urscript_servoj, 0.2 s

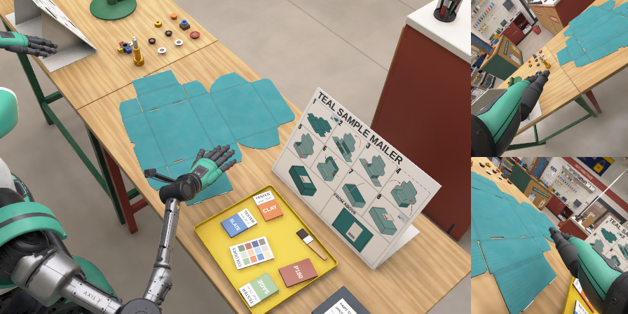R joints 60 64 -55 118 43 -45 38, 580 -178 871, 31 13 -94, 88 34 33, 28, tips 56 104 74, 26 141 101, 4 153 102, -18 145 97, -39 121 88. L joints -20 56 74 134 83 -99 11, 335 429 1007, 0 -1 -100, -100 1 0, 28, tips 55 -104 75, 27 -140 101, 5 -153 102, -18 -145 97, -40 -121 88. Torso joints 180. Base. Camera 126 -884 2048, 38 48 -79, 79 -61 0
servoj([1.0457, 1.1250, -0.9606, 2.0531, 0.7471, -0.7807, 0.6620]) # right
rq_move(180) # right
set_thumb([0.056, 0.104, 0.074]) # right
set_index([0.026, 0.141, 0.101]) # right
set_middle([0.004, 0.153, 0.102]) # right
set_ring([-0.018, 0.145, 0.097]) # right
set_little([-0.039, 0.121, 0.088]) # right
servoj([-0.3561, 0.9760, 1.2967, 2.3369, 1.4567, -1.7279, 0.1909]) # left
rq_move(182) # left
set_thumb([0.055, -0.104, 0.075]) # left
set_index([0.027, -0.140, 0.101]) # left
set_middle([0.005, -0.153, 0.102]) # left
set_ring([-0.018, -0.145, 0.097]) # left
set_little([-0.040, -0.121, 0.088]) # left
set_torso([0.180])
set_base([0.000, 0.000, 0.0000])

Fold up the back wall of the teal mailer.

servoj([1.0456, 1.1241, -0.9611, 2.0519, 0.7467, -0.7804, 0.6614]) # right
set_thumb([0.055, 0.104, 0.074]) # right
set_index([0.027, 0.143, 0.097]) # right
set_middle([0.004, 0.153, 0.101]) # right
set_little([-0.039, 0.122, 0.086]) # right
servoj([-0.3146, 0.9692, 1.2463, 2.3128, 1.4566, -1.7145, 0.1753]) # left
rq_move(181) # left
set_index([0.027, -0.142, 0.097]) # left
set_middle([0.005, -0.153, 0.101]) # left
set_ring([-0.017, -0.145, 0.098]) # left
set_little([-0.040, -0.122, 0.086]) # left
set_base([0.000, 0.000, 0.0002])
